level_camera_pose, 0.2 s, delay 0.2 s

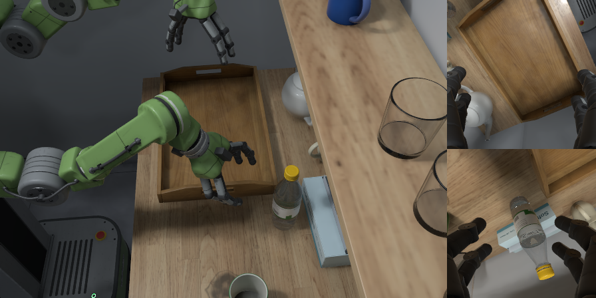R 10 761 512, 52 86 5, 33 -25 91, 81, tips 18 -49 147, 18 47 147, -18 47 147, -18 -47 147. L -73 636 801, 4 99 -14, -88 10 47, 126, tips 18 74 147, 18 -74 147, -18 -74 147, -18 74 147. Camera 946, -2 79 62, 100 3 0
R503690378552586505533475591081t500500500i500500500m500500500r500500500 L482659450504599486412510547126t500500500i500500500m500500500r500500500

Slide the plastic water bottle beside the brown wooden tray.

R504691379569572500474525593083i500502500m500502500r500498500
